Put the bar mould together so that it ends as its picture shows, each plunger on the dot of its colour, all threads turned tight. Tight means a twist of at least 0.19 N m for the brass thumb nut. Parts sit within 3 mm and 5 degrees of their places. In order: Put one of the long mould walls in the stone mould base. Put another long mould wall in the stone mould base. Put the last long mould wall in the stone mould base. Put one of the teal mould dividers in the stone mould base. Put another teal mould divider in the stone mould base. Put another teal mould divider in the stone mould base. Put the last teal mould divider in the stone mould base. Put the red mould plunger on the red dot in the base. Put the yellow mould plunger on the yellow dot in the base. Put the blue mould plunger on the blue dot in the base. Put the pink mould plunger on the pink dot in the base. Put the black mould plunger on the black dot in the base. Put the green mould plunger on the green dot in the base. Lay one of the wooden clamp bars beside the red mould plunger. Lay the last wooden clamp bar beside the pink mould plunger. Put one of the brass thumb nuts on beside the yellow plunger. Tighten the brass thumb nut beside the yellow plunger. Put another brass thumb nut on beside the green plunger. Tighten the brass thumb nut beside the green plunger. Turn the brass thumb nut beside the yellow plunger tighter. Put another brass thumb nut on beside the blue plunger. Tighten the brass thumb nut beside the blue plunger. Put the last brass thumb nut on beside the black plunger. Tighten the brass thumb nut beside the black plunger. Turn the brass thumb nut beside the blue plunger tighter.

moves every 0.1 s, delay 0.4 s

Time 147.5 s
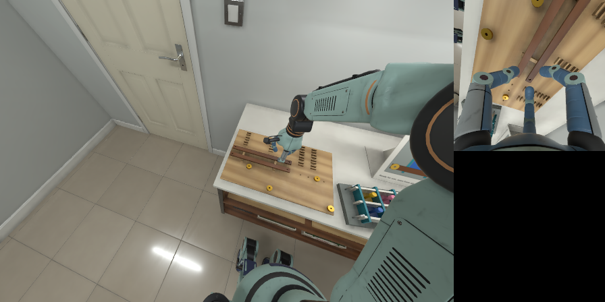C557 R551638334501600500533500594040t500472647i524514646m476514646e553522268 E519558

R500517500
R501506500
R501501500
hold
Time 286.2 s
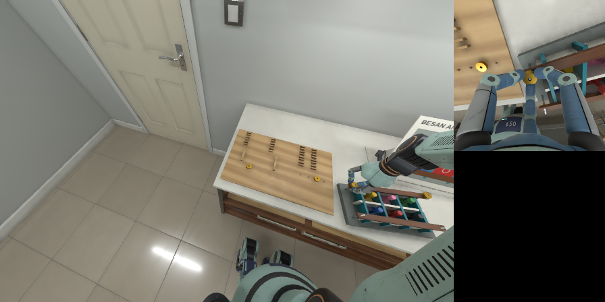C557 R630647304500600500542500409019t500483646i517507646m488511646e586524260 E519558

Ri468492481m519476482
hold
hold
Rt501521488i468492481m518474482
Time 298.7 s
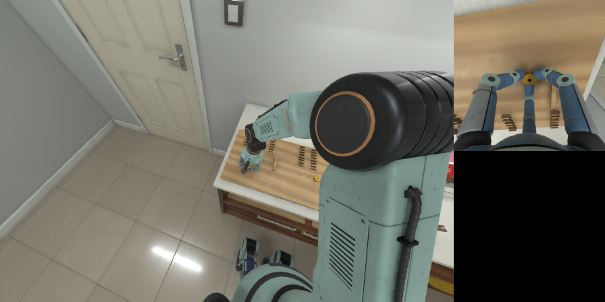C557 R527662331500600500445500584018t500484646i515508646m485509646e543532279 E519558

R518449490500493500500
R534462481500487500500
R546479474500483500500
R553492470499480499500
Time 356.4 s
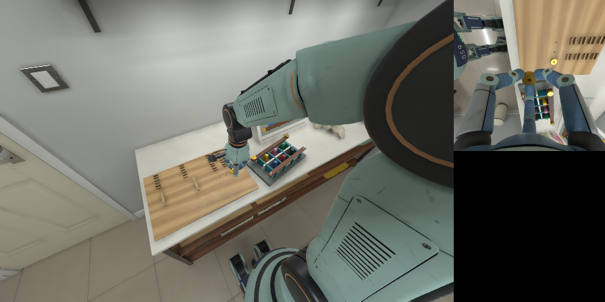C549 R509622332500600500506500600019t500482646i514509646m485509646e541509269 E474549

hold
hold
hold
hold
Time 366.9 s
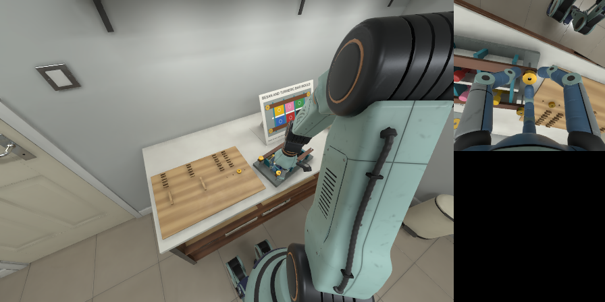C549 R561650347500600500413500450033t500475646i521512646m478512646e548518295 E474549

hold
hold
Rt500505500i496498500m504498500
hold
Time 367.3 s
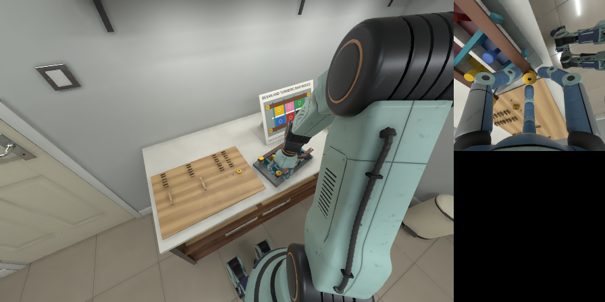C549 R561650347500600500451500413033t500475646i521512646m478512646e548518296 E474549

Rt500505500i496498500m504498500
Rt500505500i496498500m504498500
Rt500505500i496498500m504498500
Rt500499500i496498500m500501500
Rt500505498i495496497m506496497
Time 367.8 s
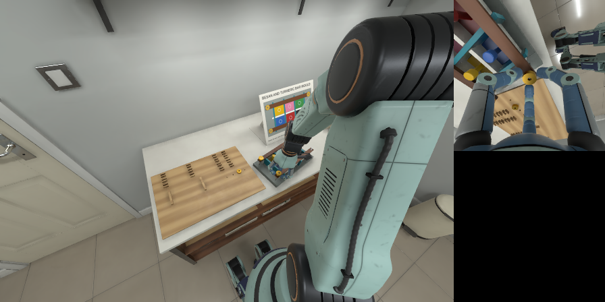C549 R561650347500600500451500413026t500480647i518511646m481511646e548518296 E474549

Rt500514493i484490490m517490490
Rt500518491i480488487m522487487
Ri481489488
R500500500500504500500m520489488
R500500500500523500500
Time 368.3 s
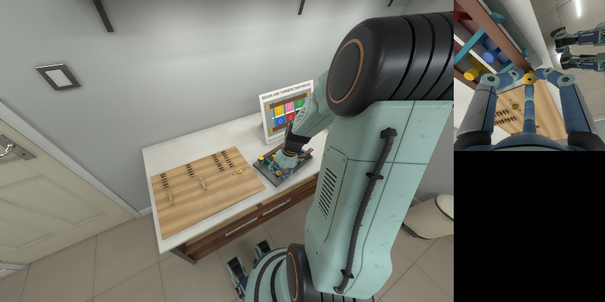C549 R561650347500600500451500413019t500483646i515509646m484509646e548518296 E474549

R500500500500544500500
R500500500500553501500t500517491i479488487m521489487
R500500500501556501500t500519490i477487485m523487485
R500500500501556500500t500521488i474485482m525486483
R500500500500556500500t500522488i473485481m527485482
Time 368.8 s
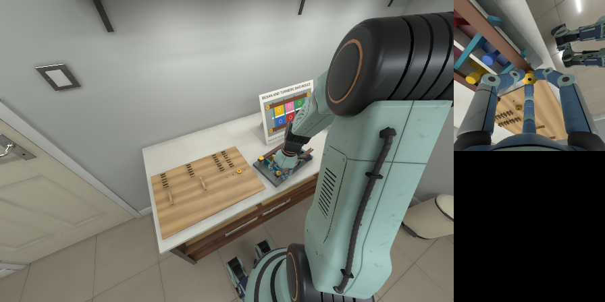C549 R561650347500600500432500426019t500483646i515509646m484508646e548518296 E474549

R500500500500556501500
R500500500500556501500
R500499500501556500500
R500499500501556500500
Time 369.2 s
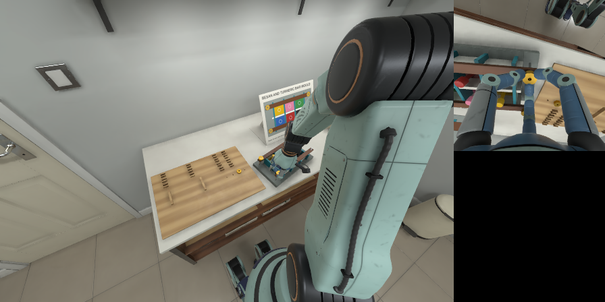C549 R561650347501600500400501500018t500484646i515508646m485508646e548518296 E474549

R500500500501556501500
R500500500500555501500
R500500501500555501500
R500500501500556500500
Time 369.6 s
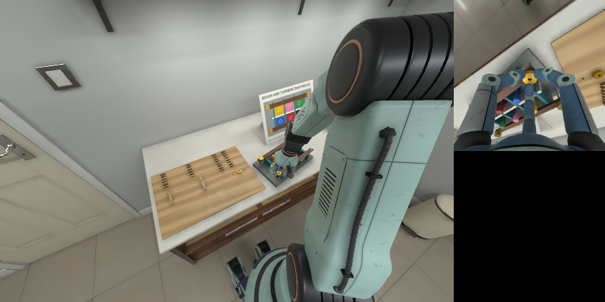C549 R561650347501600500433500574018t500484646i515508646m485508646e548518296 E474549

R500499501501556500500
R500500501501556500500
R500500501501555501500
R500499501501555501500
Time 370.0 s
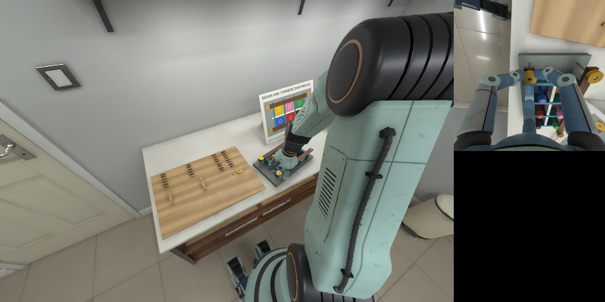C549 R561650347500600500510500600018t500484646i515508646m485508646e548518296 E474549

R500500501501556500500
R500500501500555500500
R501499501500555500500
R501500501501556500500
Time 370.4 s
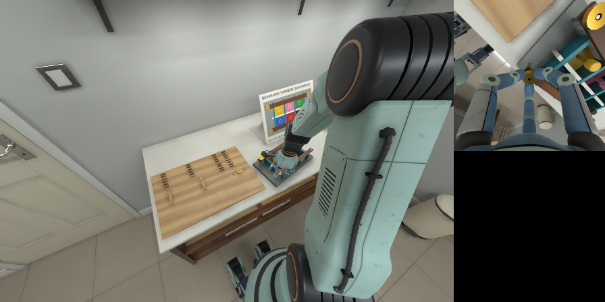C549 R561650347500600500580500560018t500484646i515508646m485508646e548518296 E474549

R501500501501555500500
R501499501501556501500
R501500501500556500500
R501500500500556500500
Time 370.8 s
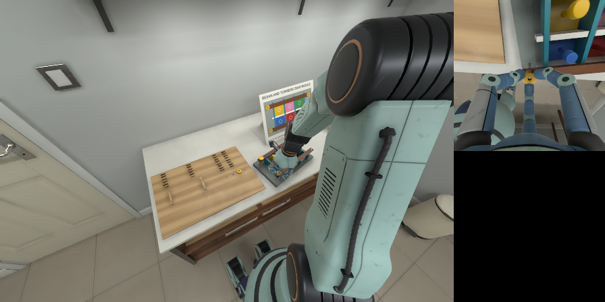C549 R561650347500600500598500481018t500484646i515508646m485508646e548518296 E474549

R501500500501556500500
R501500500501553500500
R501499500500532500500
R501500500500511500500
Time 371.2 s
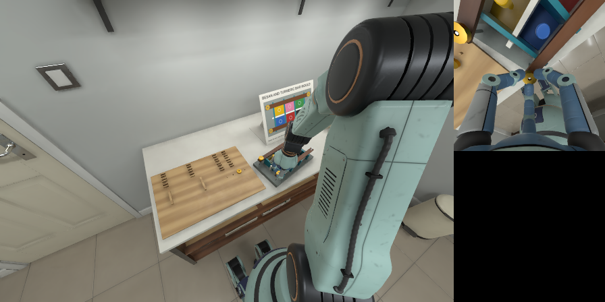C549 R561650347500600500553500415018t500484646i515509646m485508646e548518296 E474549

hold
hold
R501499500500498500500t500517491i478488486m521490487
R501499500500497500500t500506497i492496496m508496496
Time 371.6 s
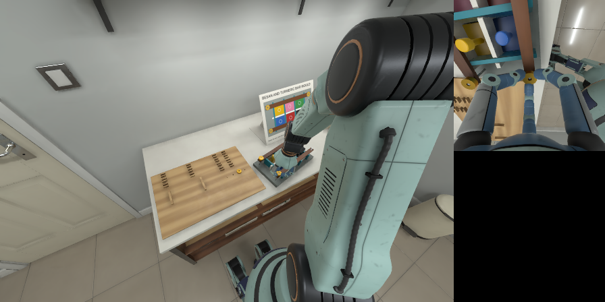C549 R561650347500600500495500400018t500484646i515509646m485508646e548518296 E474549

R501499500500496500500t500499500i501500500m499500500
R501500500500492500500t500497500i503501500m498501500
R501500500500473500500t500495500i504502500m497502500
R500500500499452499500t500493500i506503500m496503500
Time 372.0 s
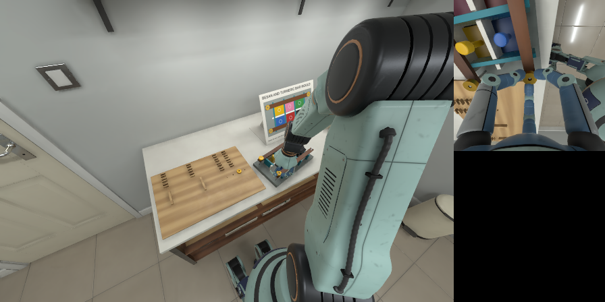C549 R561650347500600500496500400018t500484646i515509646m485508646e548518296 E474549

R500500500499443499500t500495500i504502500m496504500
R500500500500440500500m498502500
R500500499500440500500
R500500499500440499500
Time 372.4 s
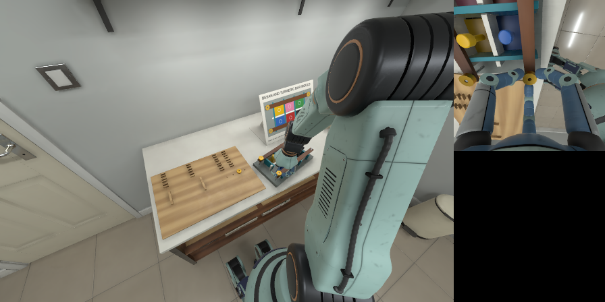C549 R561650347500600500524500403027t500479646i518511646m481510646e548518296 E474549

R500500500500441499500
R500500500499441500500
R500500500499441500500
R500500500500440499500
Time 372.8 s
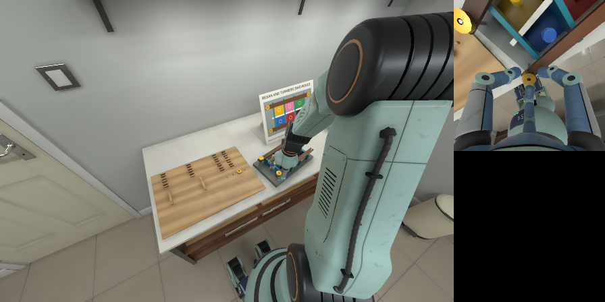C549 R561650347500600500591500458034t500475646i521512646m478513647e548518296 E474549

R500500500500441499500
R500500500499440500500
R500500501499440500500
R500500501500440499500
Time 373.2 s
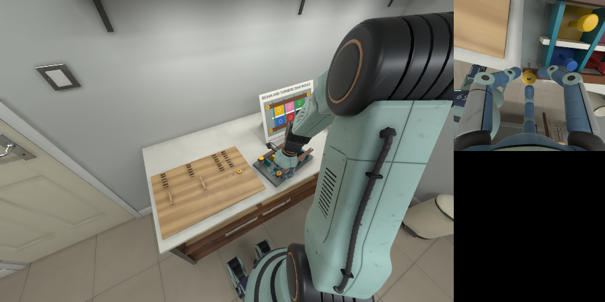C549 R561650347500600500590500543034t500475646i521513646m478513647e548518296 E474549

R500500500500440499500
R500500499499440499500
R500500500499441500500
R500500500499441500500
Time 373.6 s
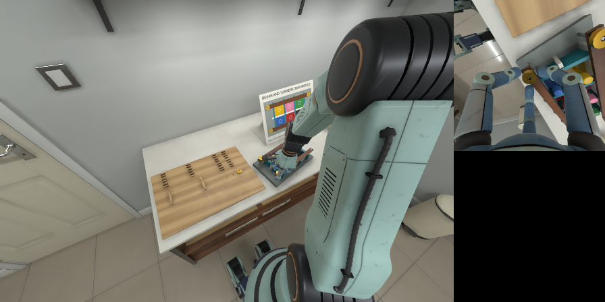C549 R561650347500600500523500597034t500475646i521513646m478513647e548518296 E474549

R500500500500441499500
R500500500500440499500
R500500500500440500500
R500500500499440500500
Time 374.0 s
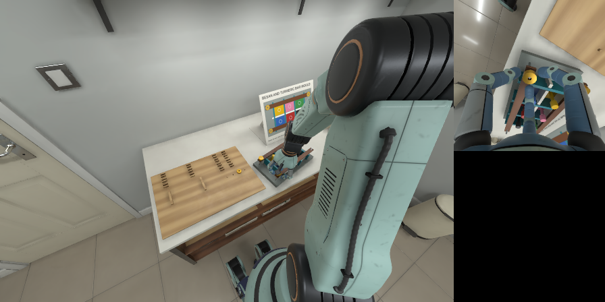C549 R561650347500600500439500580034t500475646i521513646m478513647e548518296 E474549

R500500500500441499500
R500500500500440499500
R500500500500440499500
R500500500500444499500
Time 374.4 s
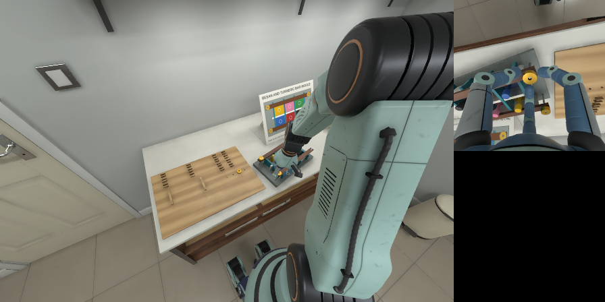C549 R561650347500600500400500503034t500475646i521513646m478513647e548518296 E474549

R500500500500465500500
R500500500500487500500
hold
hold
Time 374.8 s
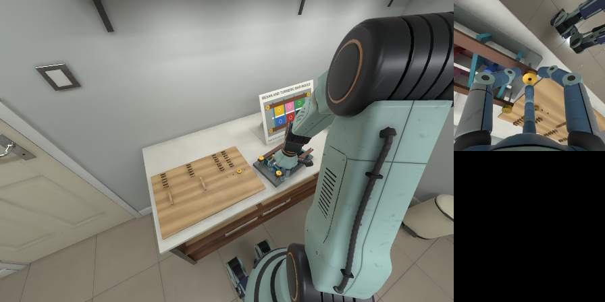C549 R561650347500600500434501425034t500475646i521513646m478513647e548518296 E474549

Rt500504500i497498500m504497500
hold
Rt500504500i497498500m504498500
Rt500504500i496498500m504498500
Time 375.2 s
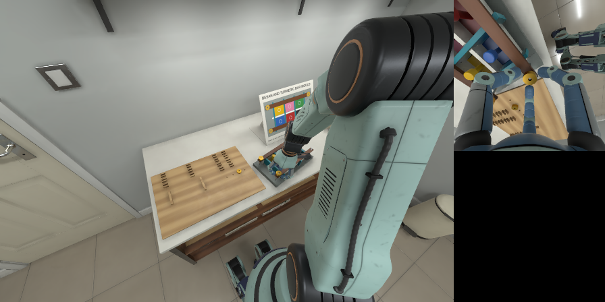C549 R561650347500600501452501412034t500475646i521513646m478513647e548518296 E474549

Rt500504500m504498500
Rt500504500i496498500m502499500
Rt500502500i501500500m500500499
Rt500507497i489494495m512493494
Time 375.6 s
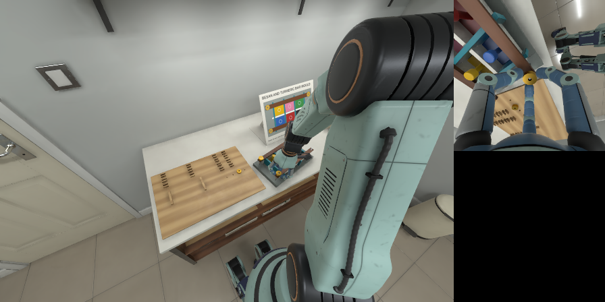C549 R561650347500600501452501413025t500480646i518510646m482510647e548518296 E474549

Rt500515492i479488488m522487487
Rt500519489i475486483m526485483
R500500500500504500500
R500500500500523500500i476488484
R500499500500544501500i476489485
R500499500500554501500t500518490i475488484m526484482
R499500500500555500500t500520488i473488482m528483480
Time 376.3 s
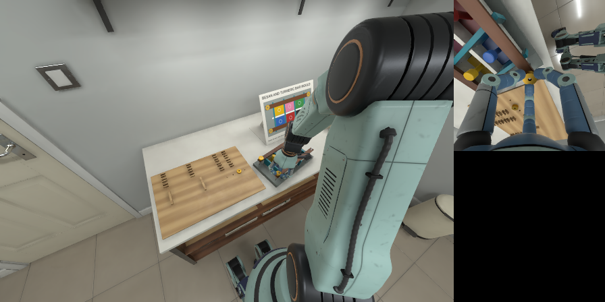C549 R561650347500600501451501413018t500484645i516508646m485509646e548518296 E474549

R499499500500555500500
R500499501500556500500
R500500501501557501500
R500499501501556501500
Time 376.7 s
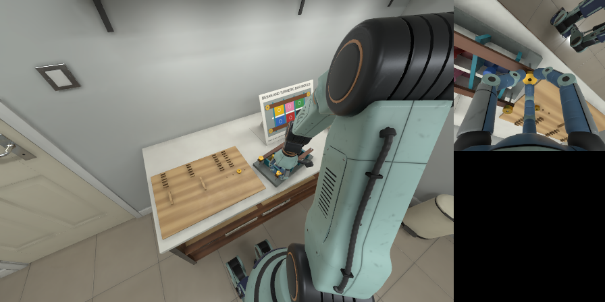C549 R561650347500600500409500459018t500484645i516507646m485509646e548518296 E474549

R500499501500555500500
R500499501500556500500
R500499501501555501500i472489482m527482481
R500499502501556501500
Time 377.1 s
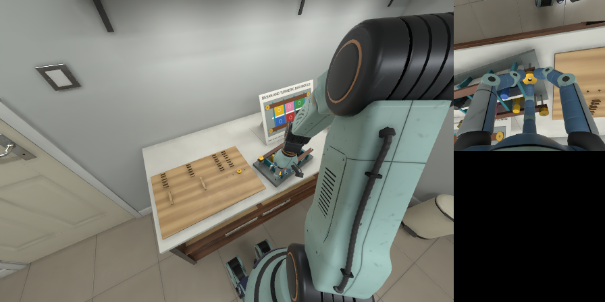C549 R561650347500600500409500541018t500484645i516507645m485509646e548518296 E474549

R500499502500555500500
R501499502500556500500
R501499501501555500500
R501499501501556501500
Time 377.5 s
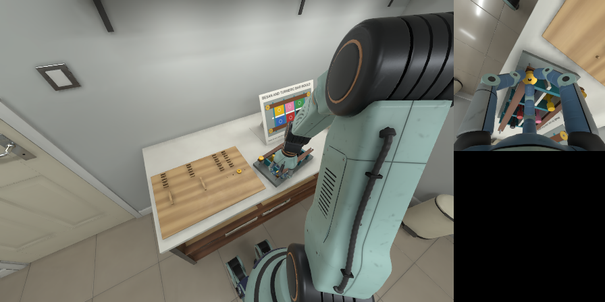C549 R561650347500600500468500595018t500484645i516508645m485509646e548518296 E474549

R501499501501556501500
R502500501501556500500
R501500500501555500500
R501499500501555500500
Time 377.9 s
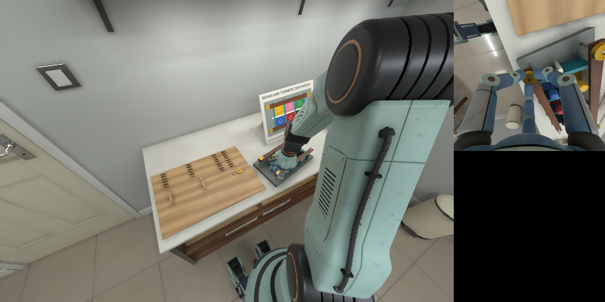C549 R561650347501600500548500587018t500484645i515508645m484508646e548518296 E474549

R502499500500556501500
R501499500500556501500
R501499500501556500500
R501500499501556500500
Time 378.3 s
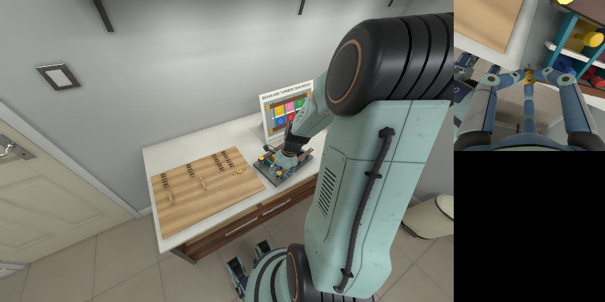C549 R561650347500600500597500523018t500484645i515508645m484508646e548518296 E474549

R501500499501556500500
R500499499500556500500
R500499499500556501500i474489483m529485480
R500500500500551501500
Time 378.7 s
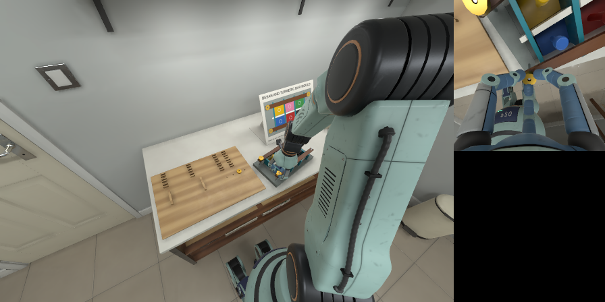C549 R561650347500600500582500443018t500484645i514508645m484508646e548518296 E474549

R500499500500533500500
hold
hold
hold
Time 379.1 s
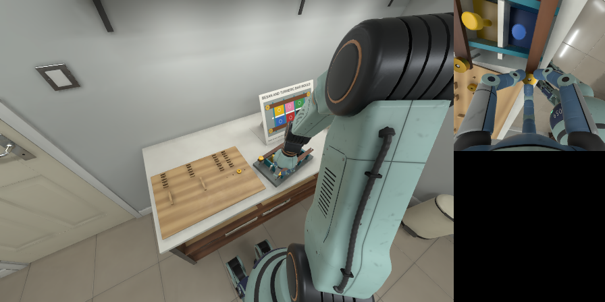C549 R561650347500600500514500401018t500484645i514508645m484508646e548519296 E474549

hold
hold
hold
R499498500
hold
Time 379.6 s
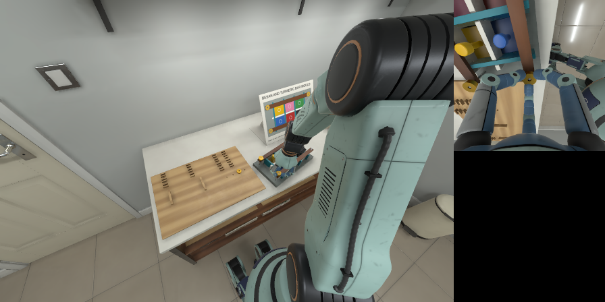C549 R561650347500600500495500400018t500484645i515508646m484508646e548519296 E474549

hold
R499498500500499500500t500515492i479491488m523488486
R499498500500498500500t500505498i492497497m508496497
R499498500501497500500t500499500i501500500m499500500
R500499500501492500500t500497500i502501500m497501500
R500499500500473499500t500495499i504502499m496502499
R500499500499453499500t500494500i505502499m496504499
R500500500499442499500t500495501i504502500m497503500
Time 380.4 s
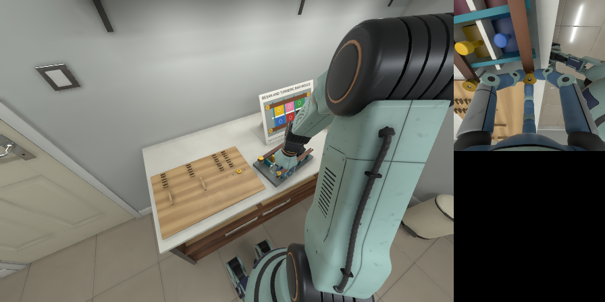C549 R561650347500600500497500400020t500483646i515509646m483509647e548518296 E474549

R500501499500442500500
R500500499500441500500i501501501
R500500500500440500500
R500500500499440499500
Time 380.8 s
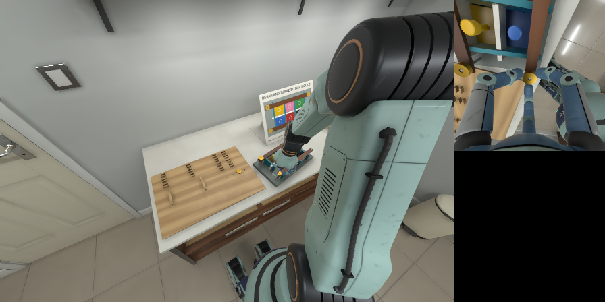C549 R561650347501600500545500411030t500477645i520511646m479511646e548518296 E474549

R500500500499441499500
R500500500500440500500
R500500500500441500500
R500500500499441500500
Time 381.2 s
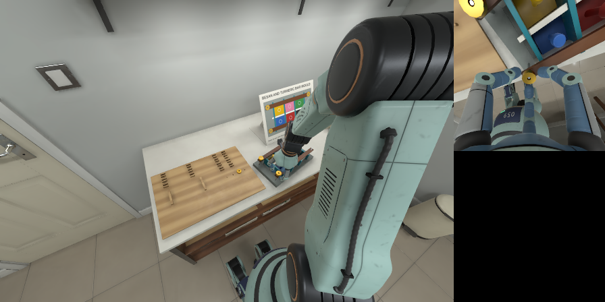C549 R561650347500600500598500478034t500475646i522512647m478512646e548518296 E474549

R500500500499441499500
R500500501500440499500
R500500500500441500500
R500500500499440500500
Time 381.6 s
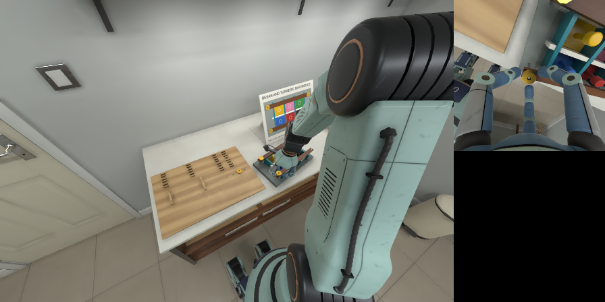C549 R561650347500600500578500562034t500475646i522513647m478512646e548518296 E474549

R500500500499440499500
R500500500500440499500
R500500500500440500500
R500500500499442500500
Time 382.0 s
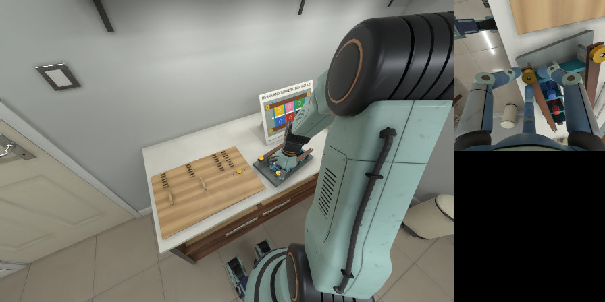C549 R561650347500600500502500600034t500475646i522513647m478512646e548518296 E474549

R500500500499441499500
R500500500500441499500
R500500500500442499500
R500500500500440500500
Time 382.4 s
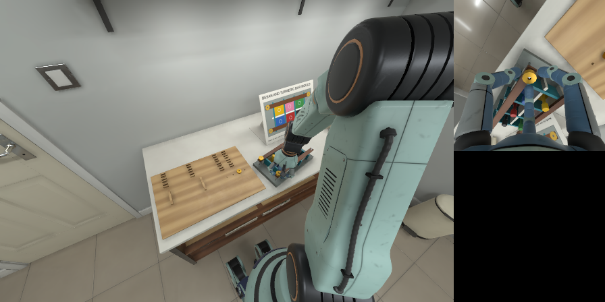C549 R561650347500600500423500564034t500475646i522513647m478512646e548518296 E474549

R500500500500440500500
R500500500500440499500
R500500500500444499500
R500500500499465499500
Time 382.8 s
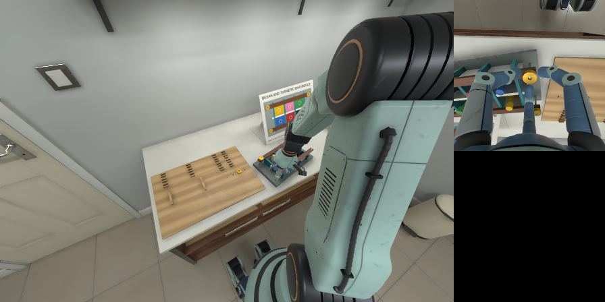C549 R561650347500600500402500482034t500475646i522513647m478512646e548518296 E474549

hold
R500500500500498500500
hold
hold
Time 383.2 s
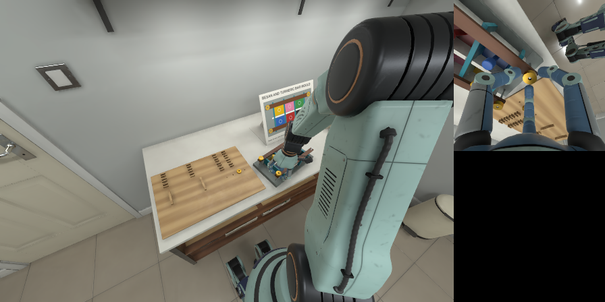C549 R561650347500600500447500415034t500475646i522513647m478512646e548518296 E474549

hold
hold
hold
R500501500
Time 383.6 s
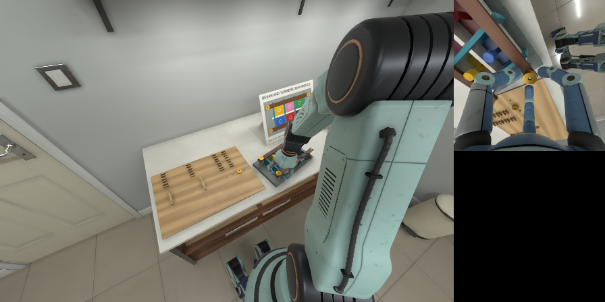C549 R561650347500600500451500413034t500475646i522513647m478512646e548518296 E474549

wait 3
Rt500504500i496497500m504498500
hold
Rt500504500i495497500m504498500
Rt500504500i495498500m504498500
Rt500504500i495498500m504498500
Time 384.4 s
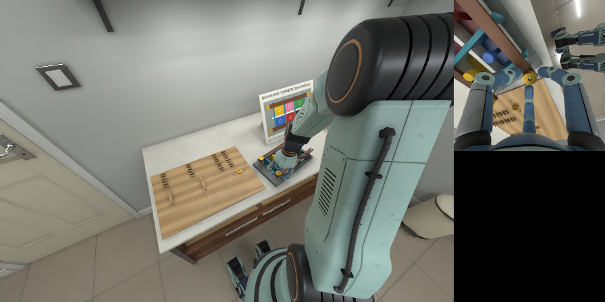C549 R561650347500600500451500413032t500476646i521512647m479512647e548518296 E474549

Rt500504500i499500500m502499500
Rt500504498i493496496m506497497
Rt500512494i482490489m517490490
Rt500520488i473484481m527485482
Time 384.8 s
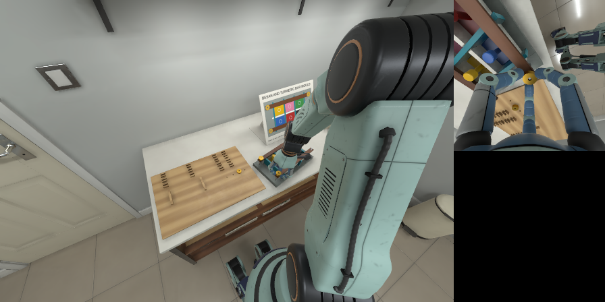C549 R561650347500600500451500413022t500482647i516509647m483510647e548518296 E474549

Rt500521488i472484480m528485481
R500499500500514500500i472484480
R500499500500537501500
R500499500501553501500
R500499500501559500500
R500499500500560500500
